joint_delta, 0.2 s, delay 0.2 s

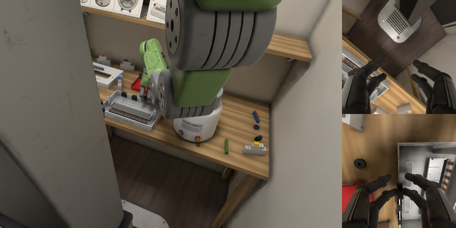R joints -34 20 25 45 145 113 -4, 498 88 825, -3 1 -100, -100 -1 3, 25, tips 19 -21 146, 18 20 147, -18 13 144, -18 -10 143. L joints -4 -61 35 134 127 139 86, 192 190 918, 0 0 -100, -71 71 0, 58, tips 18 37 146, 18 -37 147, -18 -37 146, -18 37 147. Torso joints 769. Base. Camera -196 -233 1442, 70 20 -68, 35 -93 8

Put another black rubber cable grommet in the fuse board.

R497487526509473541481501t500500500i500500500m500482493r500516494 L500499500501500500500501t500500500i500500500m500500500r500500500 B500500500
